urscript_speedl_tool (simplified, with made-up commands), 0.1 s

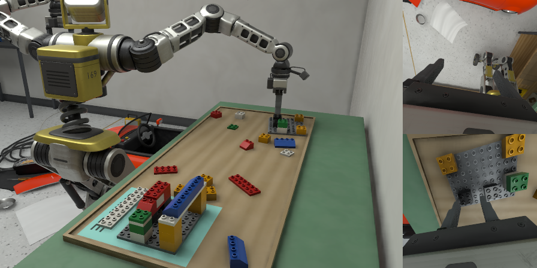R 285 386 1224, 0 100 0, -21 0 -98, 44. L -633 199 1604, 0 100 0, 92 0 -38, 110. Base. Camera 1272, 0 37 93, 100 0 0

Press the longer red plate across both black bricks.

right: speedl(in_tool([-0.017, 0.224, -0.062, 0.00, 0.02, 0.40]), a=5)
right: rq_move(152)
left: speedl(in_tool([0.000, 0.000, 0.000, 0.00, 0.00, 0.00]), a=5)
left: rq_move(0)
set_base([0.000, 0.000, 0.00])
